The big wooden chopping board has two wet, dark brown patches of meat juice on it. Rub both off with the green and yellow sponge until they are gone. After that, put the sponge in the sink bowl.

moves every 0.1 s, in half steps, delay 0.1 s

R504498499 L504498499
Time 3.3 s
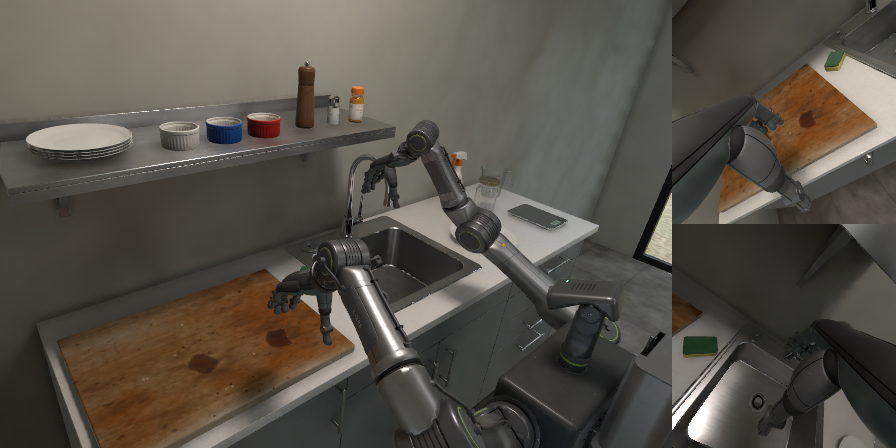C527 R545638575500600500436500577114t518487647i525624648m505625649r485625645l467623622e617648546 L496659445500600500564500423115t518513647i525376648m505376649r485375645l467377622e548638355

R499498496501496504500
R492498489500488510500
R485494483500480520500
R483490480500472527500
R491484481499468533500
R505480484502468536500
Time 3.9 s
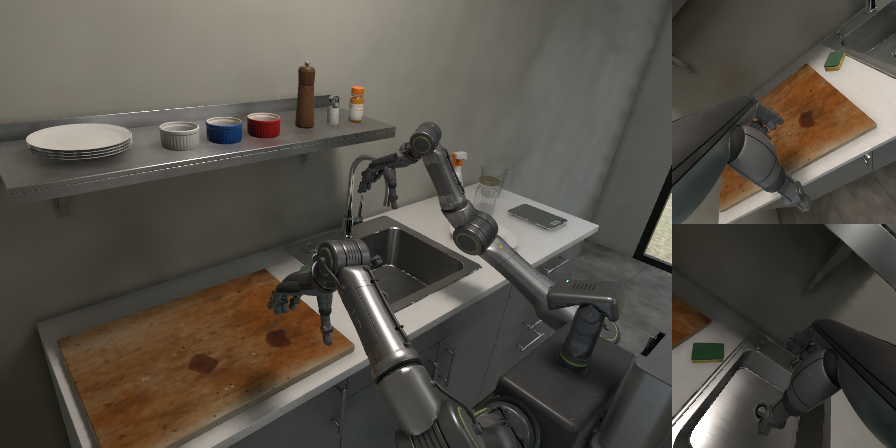C527 R542637573490600500429493570114t518487647i525624648m505625649r485625645l467623622e616655552 L496659445500600500564500423115t518513647i525376648m505376649r485375645l467377622e548638355

R523474491501468539500
R543468498504468539500
R568466508507468540500
R592466514509470540500
R616468520514474539500
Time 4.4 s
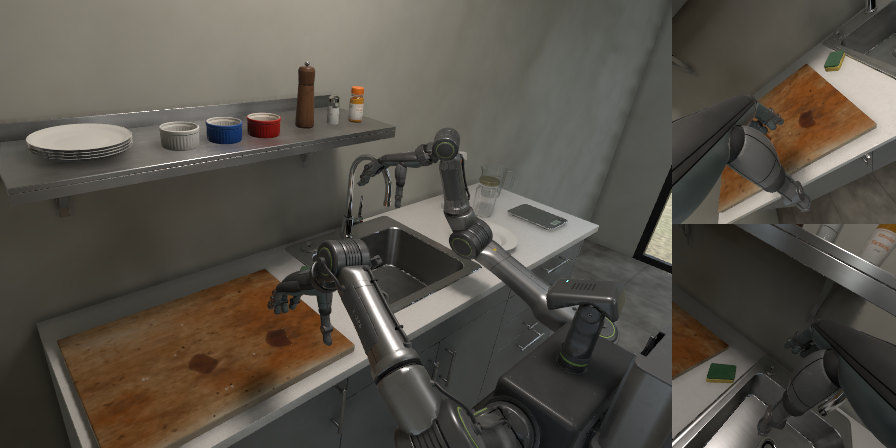C527 R546632572465594499420471553114t518487647i525624648m505625649r485625645l467623622e622667568 L496659445500600500564500423115t518513647i525376648m505376649r485375645l467377622e548638355

R635474525517476537500
R644482524521480532500
R644492521522484526500
R628500516521490519500
R605504512517492513500
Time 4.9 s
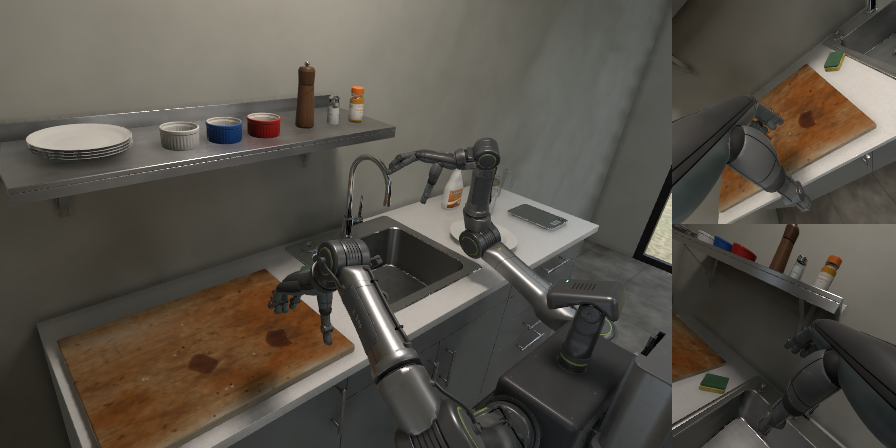C527 R572628577443582505424445535114t518487647i525624648m505625649r485625645l467623622e641677588 L496659445500600500564500423115t518513647i525376648m505376649r485375645l467377622e547638355

R575504507513496508500
hold
L502498499
hold
hold
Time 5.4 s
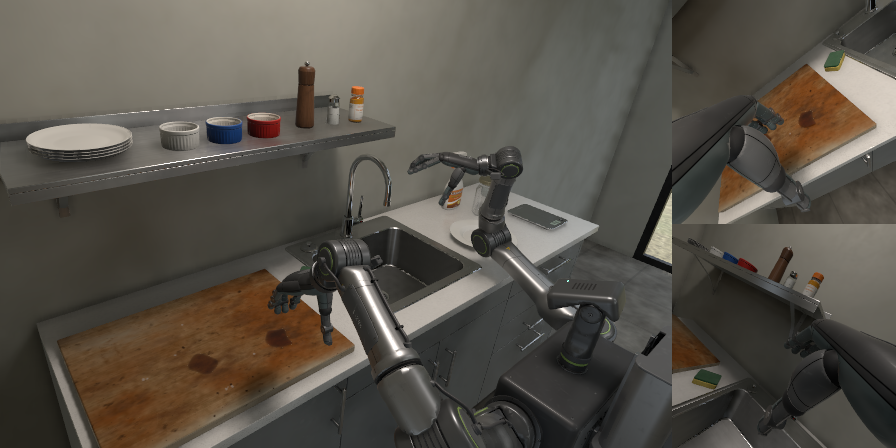C527 R581628578440580509425441530114t518487647i525624648m505625649r485625645l467623622e648679594 L496659445500600500564500423115t518513647i525376648m505376649r485375645l467377622e547638355

hold
hold
hold
R504498499
R507496500
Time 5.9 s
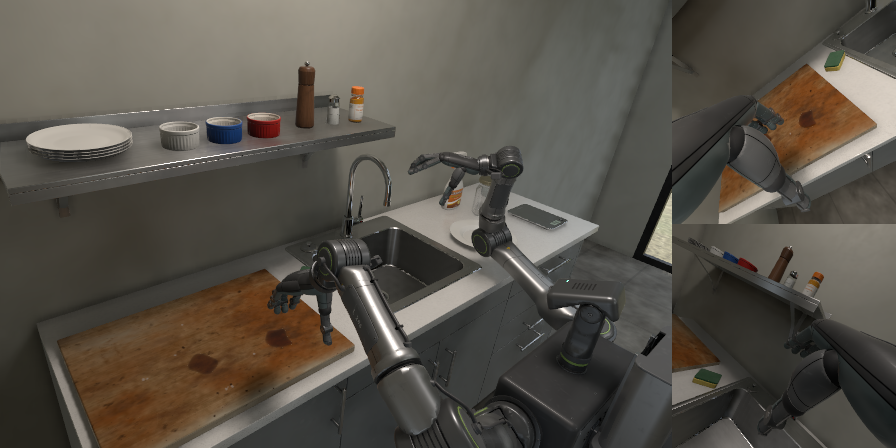C527 R581628578441580509425441530114t518487647i525624648m505625649r485625645l467623622e649679594 L496659445500600500564500423115t518513647i525376648m505376649r485375645l467377622e547638355

hold
hold
hold
hold
L503498500
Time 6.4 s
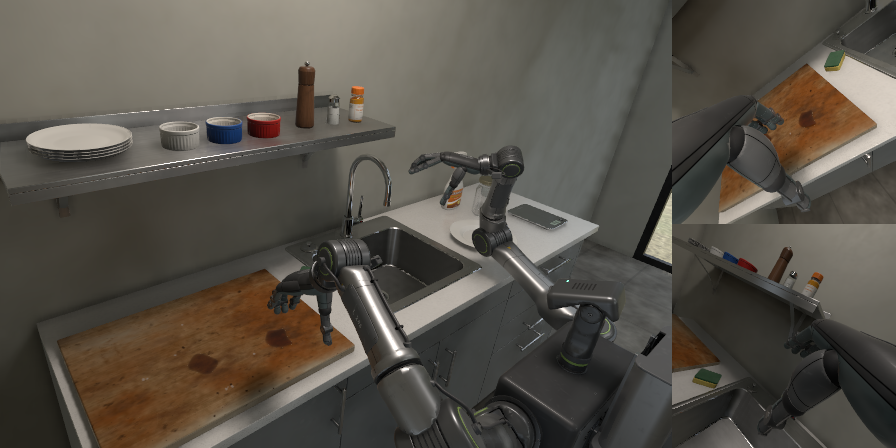C527 R581628578441580509425441530114t518487647i525624648m505625649r485625645l467623622e649678594 L496659445500600500564500423115t518513647i525376648m505376649r485375645l467377622e547638355

L500500503501498502500
L491500509502494506500
L480502517504490509500
L470504527507486512500
L460506534509482516500
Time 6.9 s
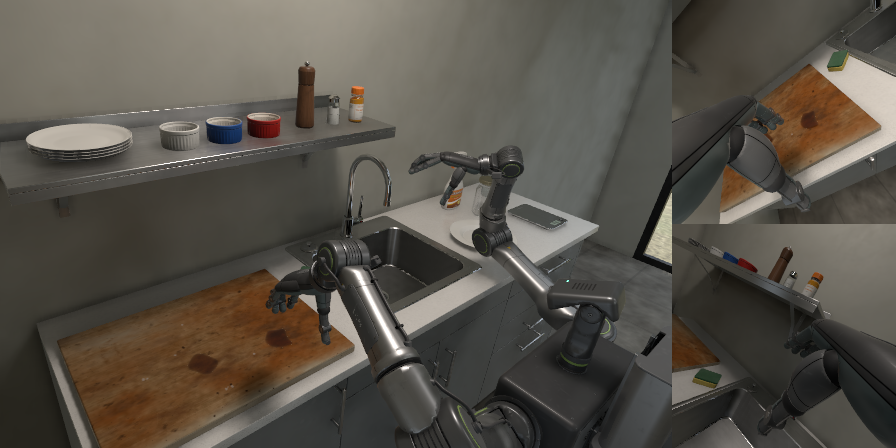C527 R581628578441580509425441530114t518487647i525624648m505625649r485625645l467623622e649678594 L494659447498600501566502425115t518513647i525376648m505376649r485375645l467377622e548637356

L455508543511480519500
L448508551514480522500
L446508559516482525500
L448508565517486527500
L453512571520490527500
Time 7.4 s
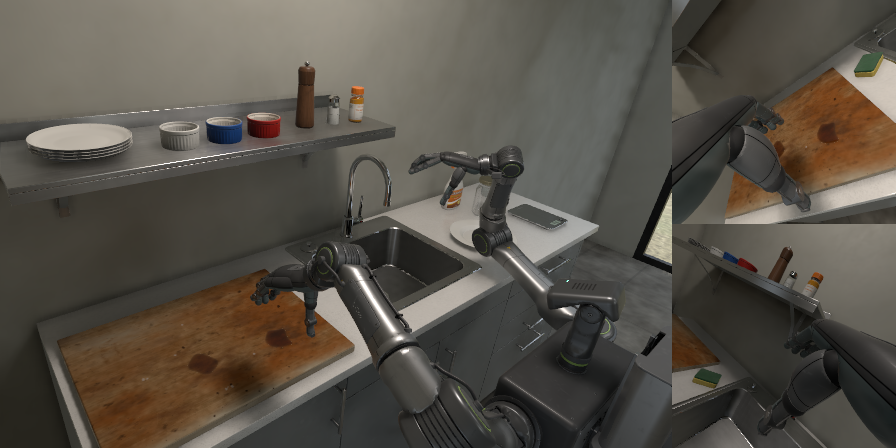C527 R581628578441580509425441530114t518487647i525624648m505625649r485625645l467623622e649678594 L483661456484598508574517435115t518513647i525376648m505375649r485375645l467377622e549632361

L461514578520496527500
L471518583522502526500
L482522585521508522500
L495526585520514517500
L506530582518518514500
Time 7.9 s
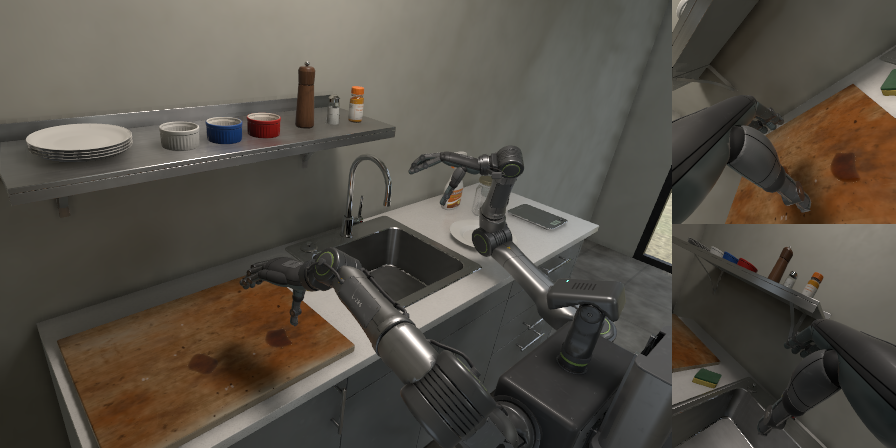C527 R581628578441580509425441530114t518487647i525624648m505625649r485625645l467623622e649678594 L475665474468592521569538439115t518513647i525376648m505375649r485375645l467377622e550627369

L515534578517520510500
L523536572514520505500
L528536562511520502500
L529534550510518500500
L527528540507516500500
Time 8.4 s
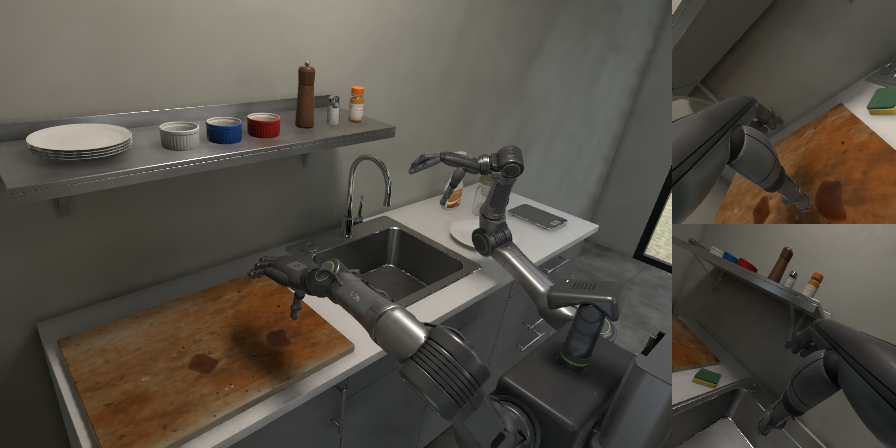C527 R581628578441580509425441530114t518487647i525624648m505625649r485625645l467623622e649678594 L478671487467589531561546435115t518513647i525376648m505375649r485375645l467377622e550623377

L522522526504512499500
L515512517
L510504507502504499500
hold
hold
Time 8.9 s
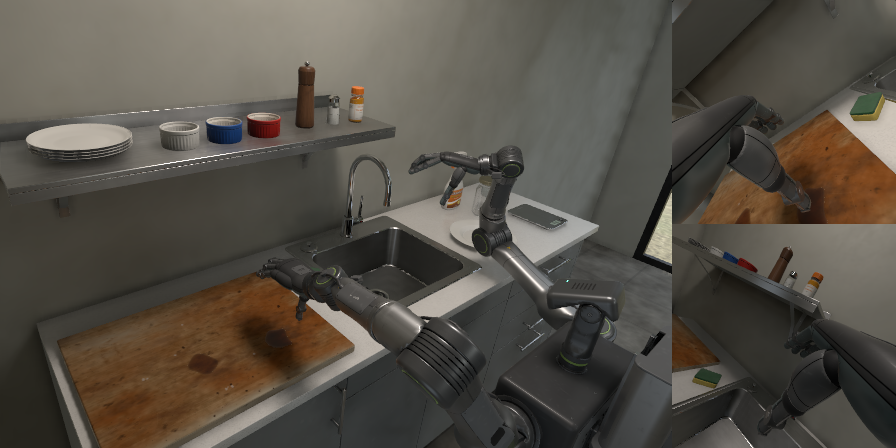C527 R581628578441580509425441530114t518487647i525624648m505625649r485625645l467623622e649678594 L481675492470588536556547432115t518513647i525376648m505375649r485375645l467377622e549622379

hold
hold
hold
hold
L504496499
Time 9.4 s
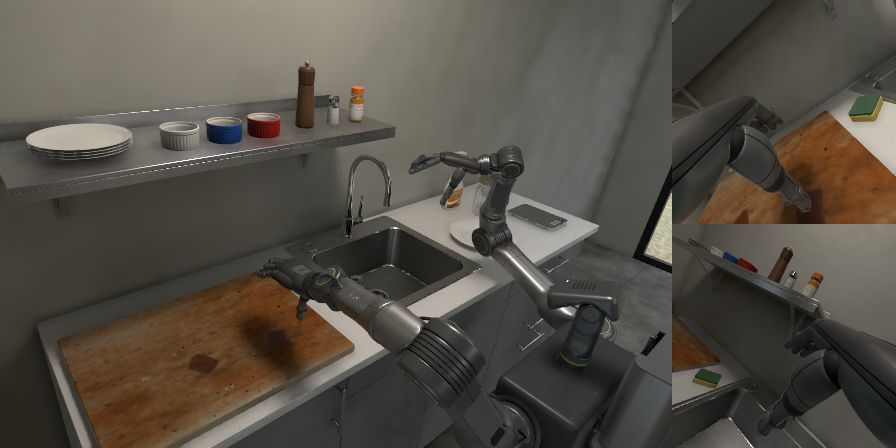C527 R581628578441580509425441530114t518487647i525624648m505625649r485625645l467623622e649678594 L481675492470588536556547432115t518513647i525376648m505375649r485375645l467377622e549623379

L506494498
hold
hold
hold
hold
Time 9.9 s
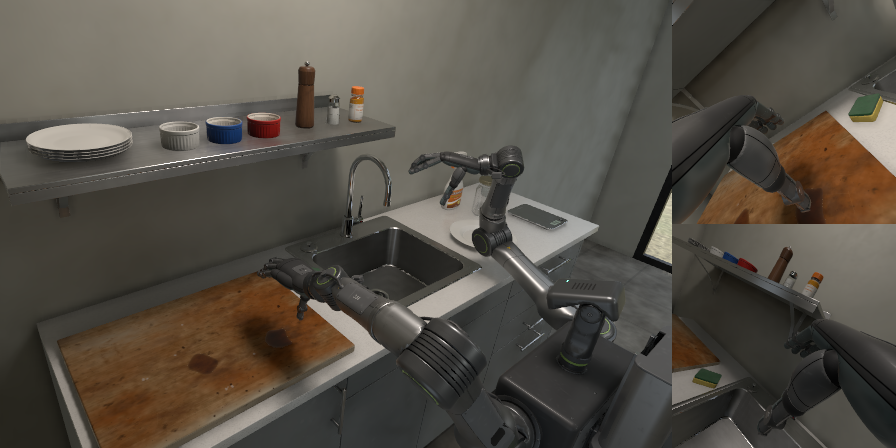C527 R581628578441580509425441530114t518487647i525624648m505625649r485625645l467623622e649678594 L481675492470588536557547432115t518513647i525376648m505375649r485375645l467377622e549622379

hold
R504494499 L502494499
R504486499e500492500 L502486499e499486508
R504478499e500482500 L502476499e499476508
R504468499e498474501 L504468499e499464508
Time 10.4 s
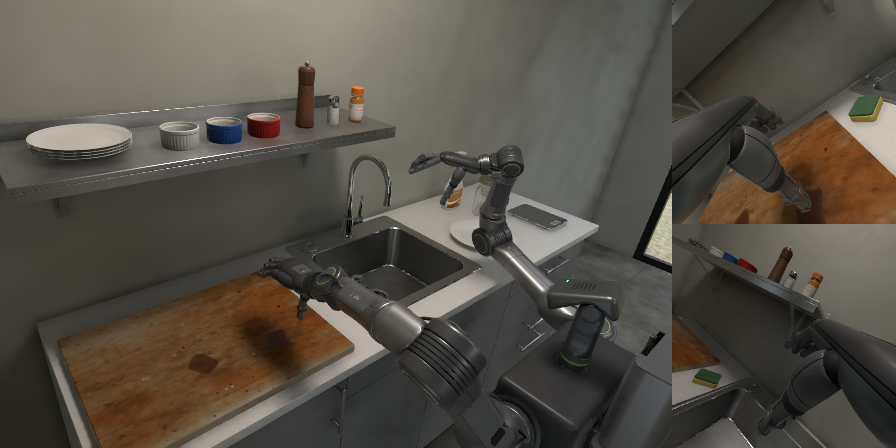C527 R581627578441580508425441530114t518487647i525624648m505625649r485625645l467623622e649677594 L481674492470588536557547432115t518513647i525376648m505375649r485375645l467377622e549621379

R504460499e498466501 L504460499e499456508
R503452500e498458501 L504452499e499448508
R503444500e498450501 L503442500e501442509
R503436500e499442498 L503434498e503438508
R504428499e498434497 L503426498e504436509
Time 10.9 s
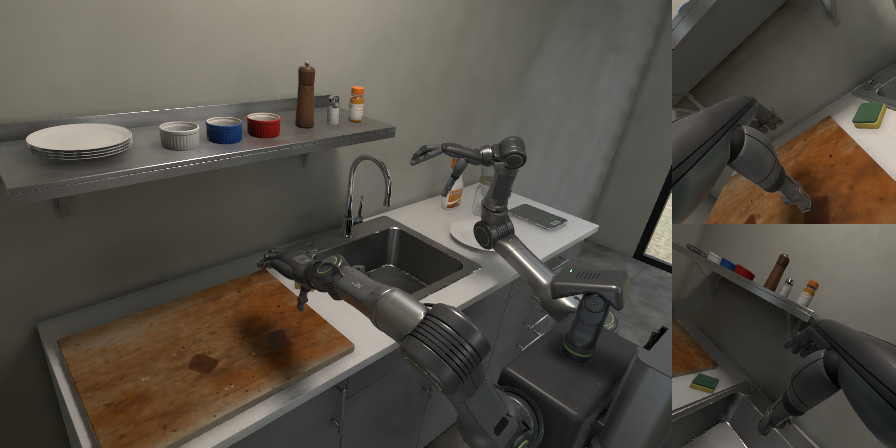C527 R581619578441580509425441530114t518487647i525624648m505625649r485625645l467623622e649668594 L481665492470588536556547432115t518513647i525376648m505375649r485375645l467377622e550612379

R504430499e499436498 L503428498e504436509
R503432498e499438498 L503430500e504436509
R504438499e499442498 L503436500e503438510
R504442499e498448501 L503442500e500440510
R504442499e498448501 L504442499e499440508
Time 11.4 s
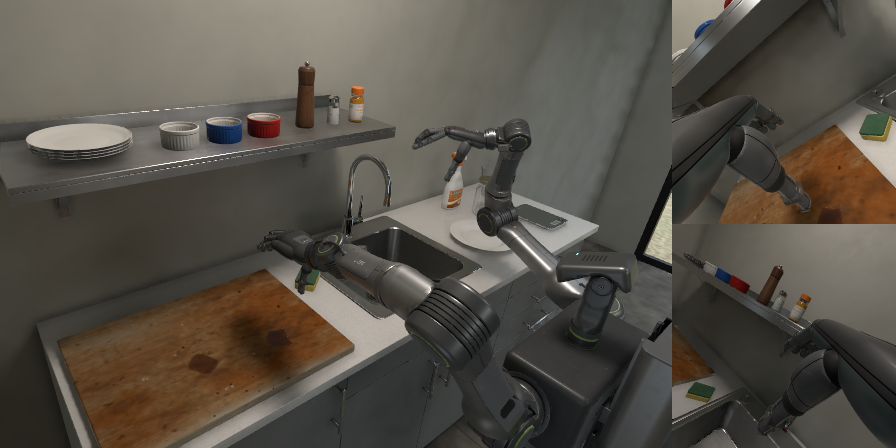C527 R581606578441580508425441530114t518487647i525624648m505625649r485625645l467623622e649655593 L481652492470588536556547432115t518513647i525376648m505375649r485375645l467377622e550601379

R504442499e498446501 L504440499e499438508
R504440499e498444501 L504438499e500438507
R504440499e498446501 L504440499e499438508
R504440499e498444501 L504438499e500438507
R503440500e498446501 L503440498e499438508
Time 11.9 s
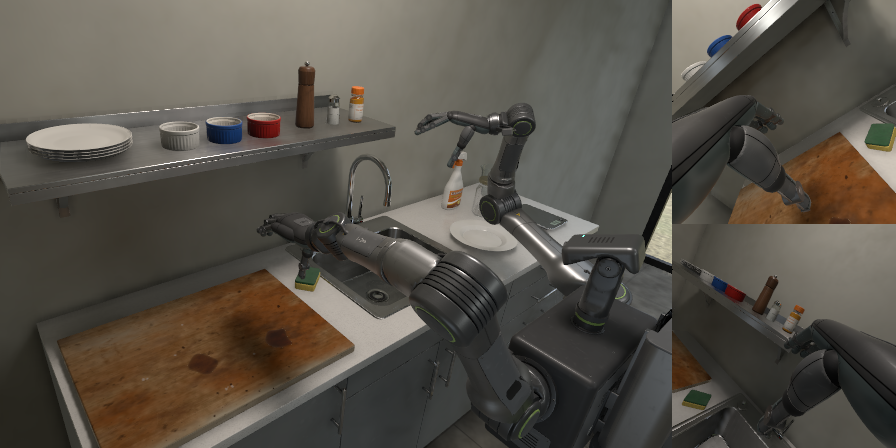C527 R581595578441580509425441530114t518487647i525624648m505625649r485625645l467623622e649644593 L481641492470588536556547432115t518513647i525376648m505375649r485375645l467377622e550589379

R503438500e498444501 L503436498e501436509
R504440499e498446501 L503438498e500436510
R504438499e498442501 L503436500e500436510
R504438499e498444501 L503438500e500436510
R504436499e499442498 L504436499e501436509
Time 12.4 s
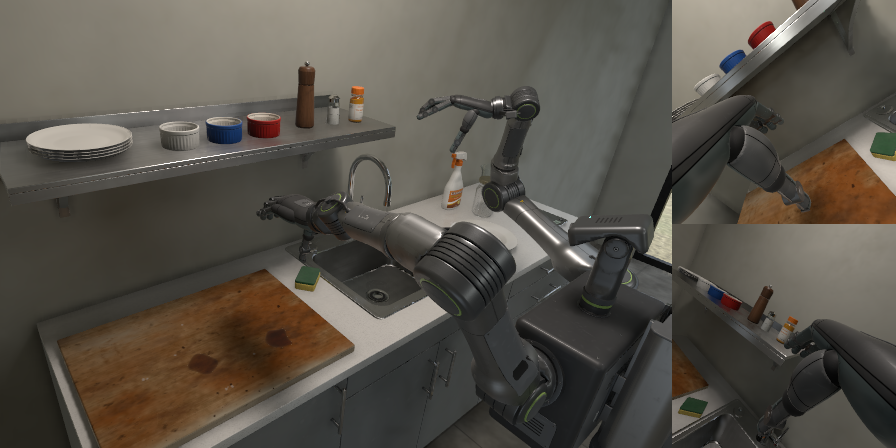C527 R581583578441580509425441530114t518487647i525624648m505625649r485625645l467623622e649632593 L481630492470588536557547432115t518513647i525376648m505375649r485375645l467377622e550578379

R504438499e497444500 L504438499e501438509
R504440499e498446501 L504438499e501438509
R504442499e498448501 L504440499e500438510
R504442499e498448501 L504442499e499438508
R504440499e498446501 L504440499e500438510
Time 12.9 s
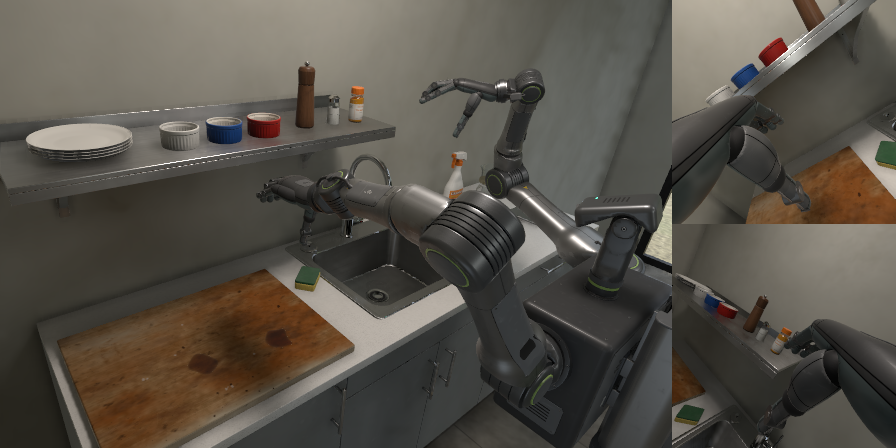C527 R581571578441580509425441530114t518487647i525624648m505625649r485625645l467623622e649621593 L481618492470588536556547432115t518513647i525376648m505375649r485375645l467377622e550566379

R504440499e498446501 L503440498e499438508
R504438499e498444501 L503438498e500436510
R504438499e498444501 L503436498e500436510
R504438499e498444501 L504436499e501436512
R504438499e498444501 L504436499e501436512
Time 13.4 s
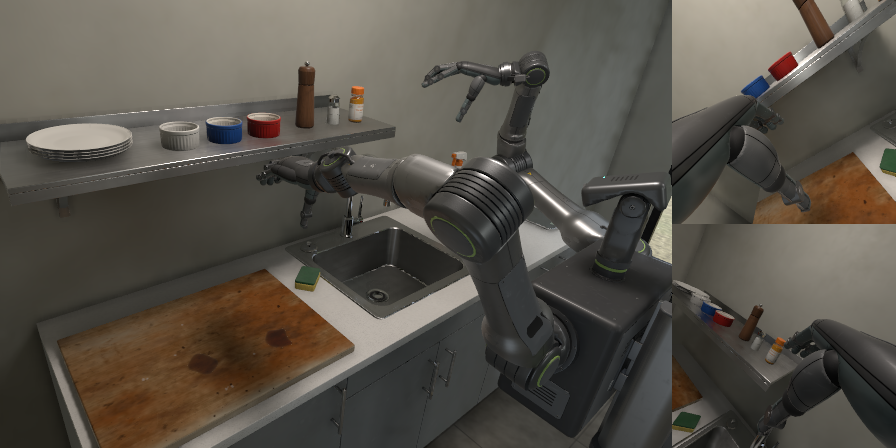C527 R581559578441580509425441530114t518487647i525624648m505625649r485625645l467623622e649609593 L481606491470588536557547432115t518513647i525376648m505375649r485375645l467377622e550555379

R504440499e498444501 L504438499e501436512
R504440499e498446501 L504440499e500436510
R504440499e498446501 L504438499e500436510
R504438499e498444501 L504438499e500436510
R504436499e498442501 L504436499e501436512
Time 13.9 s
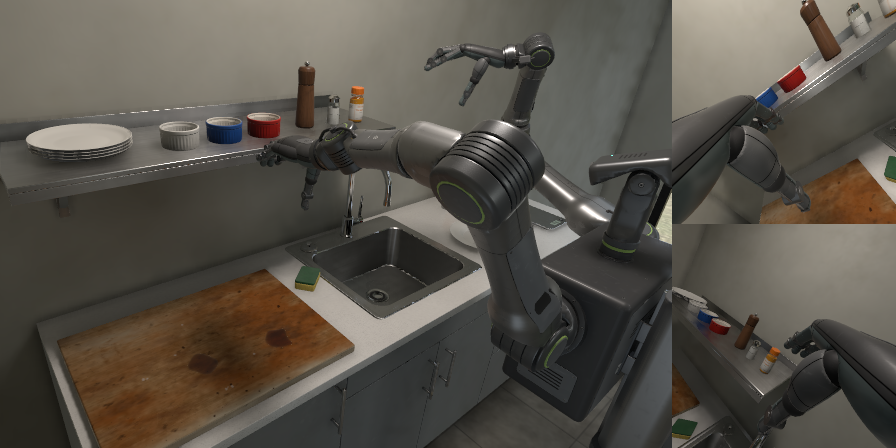C527 R581549578441580509425441530114t518487647i525624648m505625649r485625645l467623622e649598593 L481595492470588536557547432115t518513647i525376648m505375649r485375645l467377622e550543379

R504440499e498444501 L504438499e500436510
R504438499e498444501 L504438499e500436510
R504438499e498444501 L504438499e500436510
R504440499e498446501 L504438499e500436510
R504444499e500450503 L504444499e497438510
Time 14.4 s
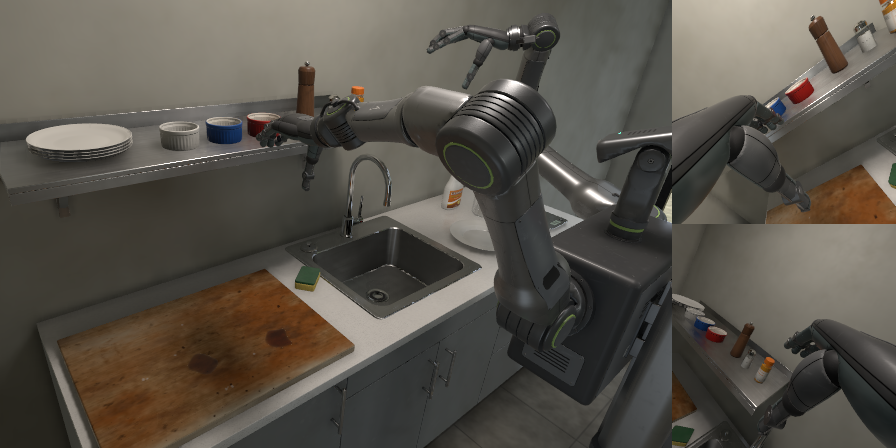C527 R581536578441580508425441530114t518487647i525624648m505625649r485625645l467623622e649586593 L481583492470588536556547432115t518513647i525376648m505375649r485375645l467377622e550532379

R504452499e501456504 L503450498e494440509
R504460499e500466503 L504460499e495450511
R504470499e500474503 L504468499e497462510
R504480499 L504478499
hold
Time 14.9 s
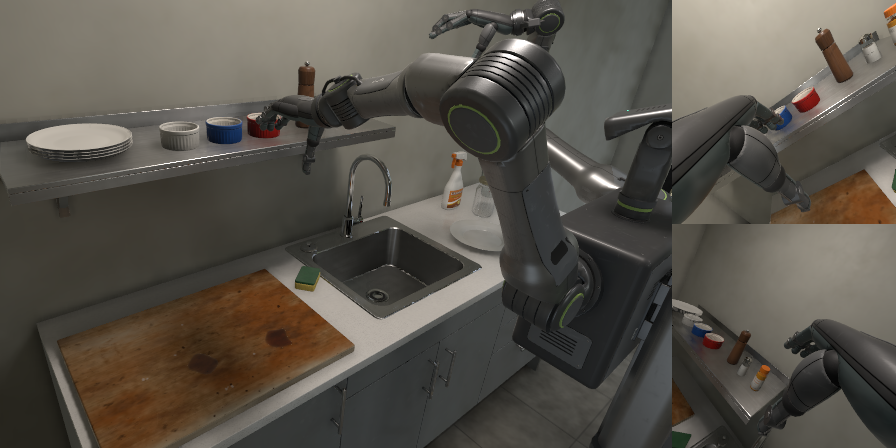C527 R581529578440580509425441530114t518487647i525624648m505625649r485625645l467623622e649579594 L481576492470588536556547432115t518513647i525376648m505375649r485375645l467377622e549523379

hold
hold
hold
L498516484507502492500t500499500i500501500m500501500r500501500
L493538470512502486500t500496501i500504501m500504500r500504500l500503502
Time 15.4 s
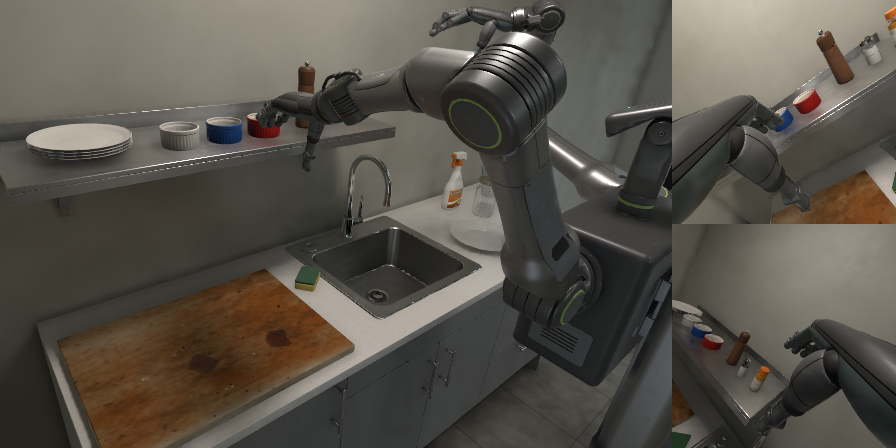C527 R581528578440580508425441530114t518487647i525624648m505625649r485625645l467623622e649578594 L481575491471588537557547432115t518512647i525376649m505376649r485375645l467377622e549524378

L489558461517502483500t500493501i500507501m500508500r500507500l500505503
L488568459517502483500t500491501i500509501m500510500r500510500l500508504
R500498497 L490570465517502483500t500490500i500510500m500511500r500511500l500508504
L497566475514502485500t500489500i500510500m500511500r500511500l500509504
L501558484512502486500t500490500i500510500m500505500r500505500l500505502
